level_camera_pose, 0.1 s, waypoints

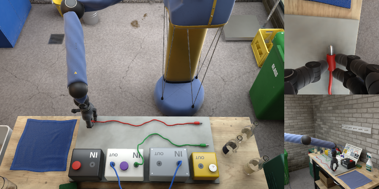R -332 1232 587, 0 100 2, 1 -2 100, 8, tips 0 -18 177, 15 15 178, -15 12 178. Base. Camera 1283, -2 85 53, 100 2 0
R417808397500600502501498600008t500500500i500500500m500500500 B500500500

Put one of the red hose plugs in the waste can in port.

R417808397500600502501498600000t500518492i500485494m500486494
